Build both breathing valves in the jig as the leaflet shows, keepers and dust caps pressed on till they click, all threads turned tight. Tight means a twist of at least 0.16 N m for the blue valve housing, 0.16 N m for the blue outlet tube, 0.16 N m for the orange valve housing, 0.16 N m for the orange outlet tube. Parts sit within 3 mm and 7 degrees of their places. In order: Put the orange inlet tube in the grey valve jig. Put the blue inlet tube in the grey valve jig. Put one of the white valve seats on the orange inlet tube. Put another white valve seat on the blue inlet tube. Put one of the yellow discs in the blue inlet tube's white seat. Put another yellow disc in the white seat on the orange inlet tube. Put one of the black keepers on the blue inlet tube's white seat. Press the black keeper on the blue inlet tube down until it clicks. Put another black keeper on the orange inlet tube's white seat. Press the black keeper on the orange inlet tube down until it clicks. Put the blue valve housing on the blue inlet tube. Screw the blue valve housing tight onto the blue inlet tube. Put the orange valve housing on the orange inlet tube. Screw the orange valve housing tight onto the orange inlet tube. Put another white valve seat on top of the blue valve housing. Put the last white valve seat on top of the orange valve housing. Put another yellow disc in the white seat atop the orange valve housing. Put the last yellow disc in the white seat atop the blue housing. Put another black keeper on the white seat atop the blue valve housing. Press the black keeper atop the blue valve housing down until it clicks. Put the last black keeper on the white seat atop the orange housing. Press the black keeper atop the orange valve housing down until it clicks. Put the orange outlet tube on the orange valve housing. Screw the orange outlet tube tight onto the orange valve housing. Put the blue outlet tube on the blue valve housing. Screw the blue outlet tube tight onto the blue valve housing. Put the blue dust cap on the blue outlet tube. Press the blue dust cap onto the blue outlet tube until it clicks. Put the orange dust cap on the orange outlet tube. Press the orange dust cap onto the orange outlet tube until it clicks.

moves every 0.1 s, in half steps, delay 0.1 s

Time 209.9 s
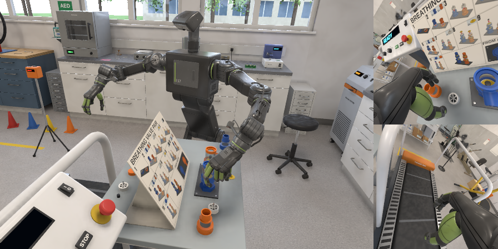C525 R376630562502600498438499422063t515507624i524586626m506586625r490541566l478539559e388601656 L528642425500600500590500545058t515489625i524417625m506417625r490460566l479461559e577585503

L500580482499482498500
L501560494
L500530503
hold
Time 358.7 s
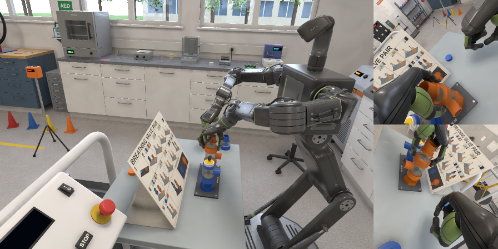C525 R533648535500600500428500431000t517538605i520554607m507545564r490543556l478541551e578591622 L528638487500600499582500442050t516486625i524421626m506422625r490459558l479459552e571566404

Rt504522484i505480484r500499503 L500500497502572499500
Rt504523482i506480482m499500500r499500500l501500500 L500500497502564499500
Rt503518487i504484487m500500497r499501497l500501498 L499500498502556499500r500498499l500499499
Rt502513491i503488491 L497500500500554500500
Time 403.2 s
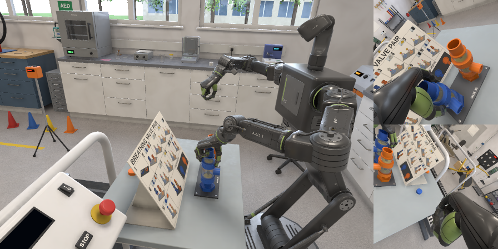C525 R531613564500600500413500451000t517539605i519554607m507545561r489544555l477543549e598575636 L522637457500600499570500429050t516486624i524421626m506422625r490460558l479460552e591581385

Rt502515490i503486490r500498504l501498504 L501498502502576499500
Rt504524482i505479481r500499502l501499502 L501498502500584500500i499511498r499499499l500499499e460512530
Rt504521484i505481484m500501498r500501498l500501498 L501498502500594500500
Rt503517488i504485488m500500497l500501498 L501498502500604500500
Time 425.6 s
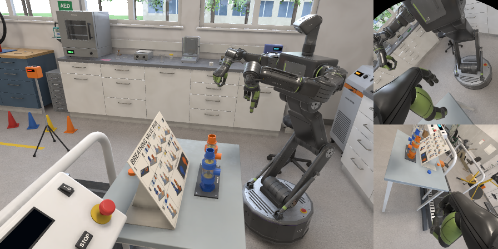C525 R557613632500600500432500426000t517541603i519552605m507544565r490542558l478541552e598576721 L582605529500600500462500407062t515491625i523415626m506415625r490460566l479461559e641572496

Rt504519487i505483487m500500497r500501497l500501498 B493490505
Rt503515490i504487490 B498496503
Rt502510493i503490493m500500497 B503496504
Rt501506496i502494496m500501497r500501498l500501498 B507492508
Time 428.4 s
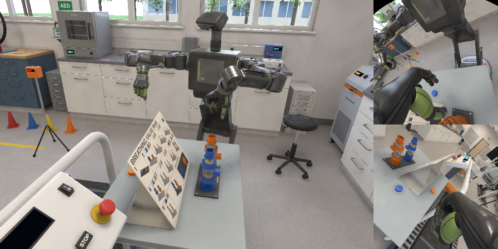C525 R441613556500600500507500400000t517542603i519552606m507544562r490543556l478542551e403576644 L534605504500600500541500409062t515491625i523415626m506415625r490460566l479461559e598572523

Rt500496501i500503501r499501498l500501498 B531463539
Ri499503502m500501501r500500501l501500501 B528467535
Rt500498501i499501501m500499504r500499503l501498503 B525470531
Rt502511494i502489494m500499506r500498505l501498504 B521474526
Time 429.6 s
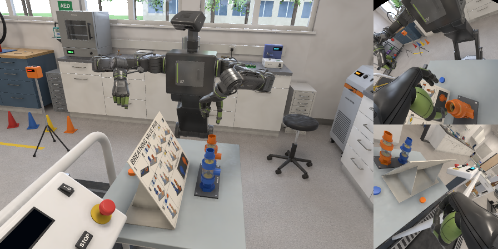C525 R427613527500600500525500403000t518541603i521552605m507545561r490543555l478542550e375576611 L527605492500600500557500418062t515491625i523415626m506415625r490460566l479461559e587572523

Rm500500502r500500501l501499501
Rt500497501m500499504r500499503l501499503
Rt501508495i501492495m500499506r500498505l501498504
Rt503520487i504481486
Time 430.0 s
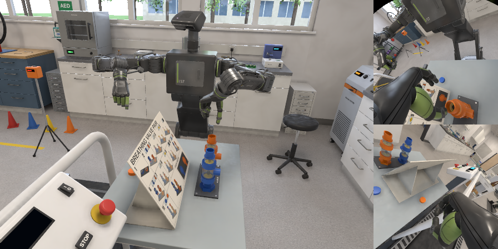C525 R426613527500600500525500403000t518538605i520555607m507544563r490543556l478541551e375576611 L527605492500600500557500418062t515491625i523415626m506415625r490460566l479461559e587572523

Rt504525482i505477481m500500501r500500501l500500501
Rt504520486i504482486m500500497r500501497l500501498
Rt503515490i504486490r500501497 L496498508500494500500t500497500i500501500m500501500
Rt502511492i503489492l500501498 L481496521500482500500t500489499i500505499m500506499r500500498l500500499
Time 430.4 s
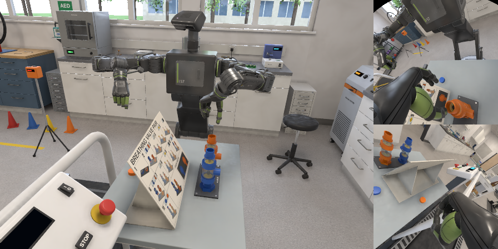C525 R427613527500600500525500403000t517542604i519552606m507544564r490543557l478541552e375576611 L527605492500600500558500418061t515491625i523415626m506415625r490460566l479461559e587572523

Rt502507495i502493495m500501497r499501498l500501498 L465504536500468500500t500496500i500502500m500502500r500500499l501500500
Rt501502498i501498498r499501498 L454522551500456500500t500502500r500500501
Rt501497501i501502501m500501497r500501498l500501498 L447536559498448501500i500498500r500500501l500500501
Rt500496502i500504502m500500501r500501500l500500501 L443540560498446501500e533514515
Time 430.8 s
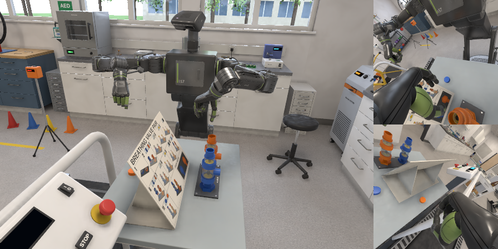C525 R427613527500600500525500403000t517541603i520552606m507545561r490544555l478542549e375576611 L518609501501600500577499436055t515488624i523418626m506417625r490460566l479461559e594576526

Rt500497501m500499504r500499502l501499503 L441542561501446502500e526508513
Rt500502499i500497499m500499506r500498504l501498504 L441542561500444503500
Rt502515491i503486491m500499505r500498504l501498503 L442544558498444501500
Rt504524483i505478482m500500502r500499502 L443544557498446501500
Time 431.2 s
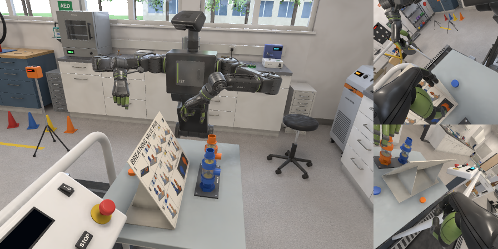C525 R427613527500600500525500403000t517540604i520553607m507544565r490542557l478541552e375576610 L505618513501600500596499473058t515490624i523417625m506417625r490460566l478461560e598577528

Rm500501498r500501499l500501499 L448546553498446501500
Rt504518487i505484487m500500497r500501497l500501498 L456548544500444500500
Rt503513491i504487491m500500497 L464554535500444500500
Rt502509494i503491494m500500497r500501498l500501498 L472560523498446501500
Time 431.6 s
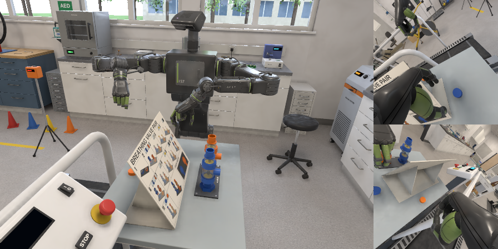C525 R427613527500600500525500403000t517542604i519552606m507544564r490543557l478541552e375576610 L494629523501600500599499514058t515490624i523417625m506417625r490460566l479461560e593578525

Rt501504497i502496497r500501498l500501498 L480564514498446501500
Rt501499499i501500499m500501497r500501498l500501498 L487568503500444503500
Rt500496501i500503501m500501499l500501499 L495574494498444501500
Ri499503502m500500502r500500501l501499502 L503576485498446501500e474564506
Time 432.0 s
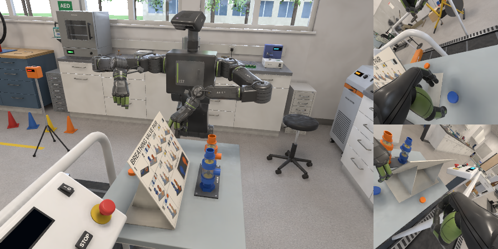C525 R426613527500600500525500403000t518541603i521552606m507545560r490544554l478542549e375576610 L489644525500600501585499553058t515490624i523417625m506417625r490460566l479461560e585591524

Rm500499505r500499503l501499503 L508570481498452501500e479556509
Rt501509495i501492495m500499506r500498505l501498504 L507552484498464501500e484542508
Rt503519487i504482486 L507532489497478500500
Rt504524482i505478481m500500501r500500501l501500501 L505514496
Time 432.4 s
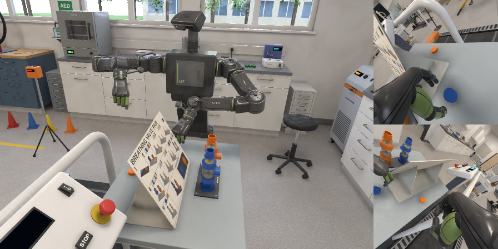C525 R427613527500600500525500403000t518541603i520552605m507544566r490542558l478541553e375576610 L490658521500600500564500577058t515490624i523417625m506417625r490460566l479461560e582601526

Rt504520486i505482486m500500497r500501497l500501498 L503502500500498500500
Rt503516490i504486490r500501497
Rt502511492i503490492m500500497
Rt502507495i502494495m500500497r499501498l500501498 L498504504
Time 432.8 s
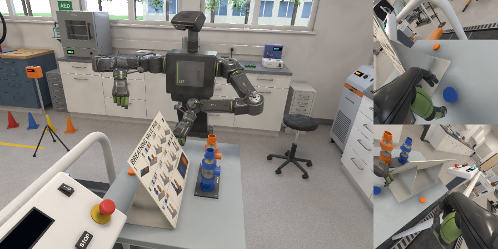C525 R427613527500600500525500403000t517542604i519552606m507544564r490543556l478542551e375576610 L490659521500600500562500578058t515490624i523417625m506417625r490460566l479461560e582601526

Rt501502498i501498498r499501498 L489516509
Rt500497501i500502501m500501497r500501498l500501498 L485526513t500495500i500505500m500505500
Rt499496501i497504502m500501500r500500499l501500500 L489532512
Rm500500503r500499502l501499502 L495532507t500498500i500501500m500501500
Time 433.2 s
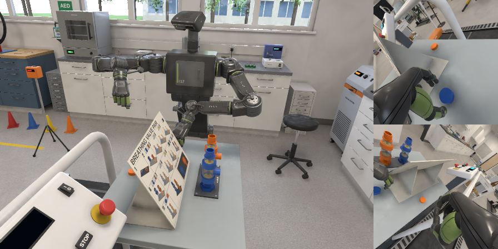C525 R426613527500600500525500403000t517540604i521553606m507545560r490544554l478543549e375576610 L488663523500600500562500578054t515488625i523419625m506419625r490460566l479461560e579605527

Rt501507496i501493496m500499506r500498504l501498504 L500528503t500493499i500503500m500502499r500500499l500500499
Rt504519488i504482487 L503520503t500498500i500501500m500501500r499500500
Rt505525482i505478481m500500501r500500501l500500501 L503508503t500492499i500505500m500505499r500500499l501499498
Rt504520486i503483487m500500497r500501498l500501498 Lt500502500i500501500m500500501r500500501l501500500
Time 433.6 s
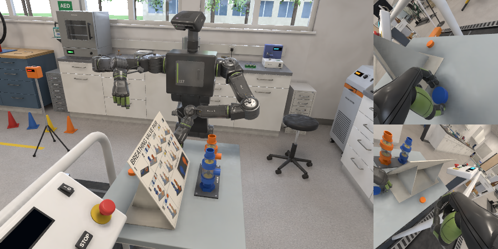C525 R427613527500600500525500403000t517542603i521551605m507544566r490542558l478541553e375576610 L487669523500600500562500578046t515483624i523422625m506422625r490460565l478461559e578608528

Rt504515490i504486490 L501498502t500502500
Rt503511492i503489492m500500497r500501498l500501498 Lt500497500i500505500m500504500r500500501l500500501
Rt503506495i502493495m500501497r500501498l500501498 Lt500496500i500505500m500505500
Rt502502498i502498498r500501498 Lm500505500
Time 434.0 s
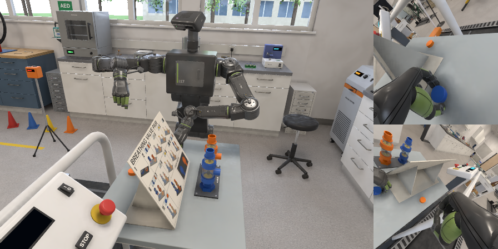C525 R427613527500600500525500403000t516542604i519552606m507544562r490543556l478542550e375576610 L487669523500600500562500578041t515481624i523426625m506425625r490460566l479461559e578608528

Rt501497501i501503501m500501497r499501498l500501498 Lt500501500i500499500m500505500
Rt501496502i501504502m500500501r499500500l500500501 Li500499500m500505500
Ri499503502m500499504r500499503l501499503 Li500501500m501500500
Rt501508496i501492496m500499507r500498505l501498504 Lt500492499i500504499m500501499r500500499l500500499
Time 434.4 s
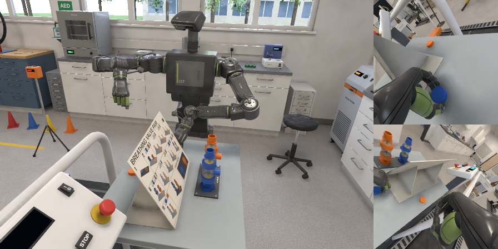C525 R427613527500600500525500403000t517539604i521554607m507545560r489544554l477543549e375576610 L487669523500600500562500578039t515482624i524426625m506430626r490460566l479461559e578608528

Rt503519487i503482487l501498503 Lt501488498i500505499m500502498r500500497l500500497
Rt505525481i504478481m500500501r500500501l501499501 Lt500492499i500503500m500503499l501500497
Rt504520485i502484487m500500497r500501497l500501498 Lt501492499i499504500m500504499r500500497
Rt504516489i503486490r500501497l500501498 Lt501491499i499505499m500505499r500500497l501499498
